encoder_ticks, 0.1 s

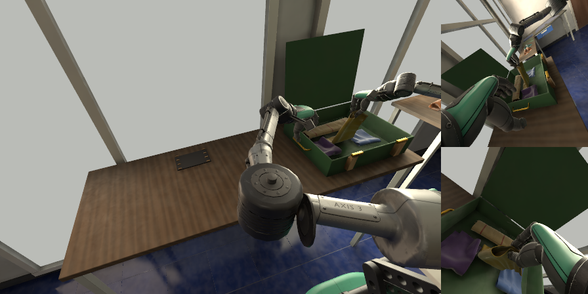R joints 69 46 -65 102 40 -71 53, 590 -160 186, 14 0 -99, 99 2 14, 0, tips 15 37 125, 20 51 126, 6 51 126, -12 47 121, -27 49 110. L joints 105 69 -104 104 137 -45 -55, 484 164 249, 11 -32 -94, -33 88 -33, 65, tips 15 -7 124, 21 -87 125, 4 -87 126, -13 -87 122, -28 -89 109. Torso joints 324. Base. Camera -24 589 700, 76 -16 -63, -27 -96 -8
2828,2567,1308,3204,2499,1240,2652,0,15,37,125,20,51,126,6,51,126,-12,47,121,-27,49,110,3238,2833,869,3231,3608,1541,1419,65,15,-7,124,21,-87,125,4,-87,126,-13,-87,122,-28,-89,109,324,0,0,2048

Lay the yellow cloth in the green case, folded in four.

2824,2569,1307,3209,2496,1240,2656,0,18,67,111,19,33,118,5,42,121,-12,48,122,-27,49,110,3238,2833,869,3231,3608,1541,1419,65,15,-6,124,21,-87,125,4,-87,126,-12,-87,122,-27,-89,109,324,0,0,2048
